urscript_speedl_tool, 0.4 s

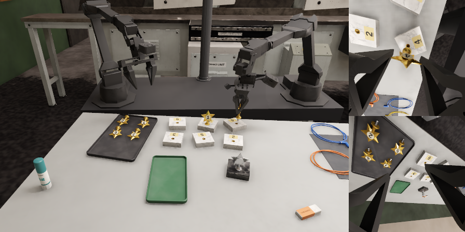R -117 363 899, 22 93 -29, 79 1 61, 64. L 240 438 842, -1 100 -1, 26 2 96, 48. Camera 526, 0 49 87, 100 0 0

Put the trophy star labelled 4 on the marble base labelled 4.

speedl(in_tool([0.000, 0.000, 0.000, 0.00, 0.00, 0.00]), a=5) # right
rq_move(6) # right
speedl(in_tool([0.004, 0.003, 0.020, -0.02, -0.03, 0.00]), a=5) # left
rq_move(107) # left
